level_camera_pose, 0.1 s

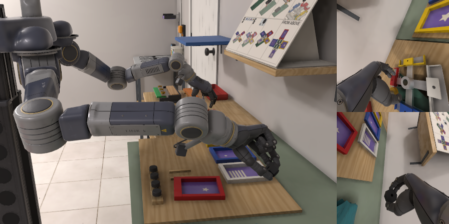R 224 355 671, 66 71 -26, 48 -13 87, 31, tips 15 23 124, 24 69 125, 6 69 125, -10 43 56, -22 42 51. L 153 431 1456, 7 94 33, -97 -1 23, 55, tips 15 -12 125, 24 -81 126, 6 -82 125, -10 -40 66, -21 -39 60. Base. Camera 517, -1 31 95, 100 2 0
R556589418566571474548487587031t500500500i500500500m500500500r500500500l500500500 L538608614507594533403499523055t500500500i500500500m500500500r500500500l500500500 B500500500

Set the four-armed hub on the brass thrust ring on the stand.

R556589418566571474548487587016t501513497i499493498m500495498r500499500 L538610612503595530401499515054t500499500
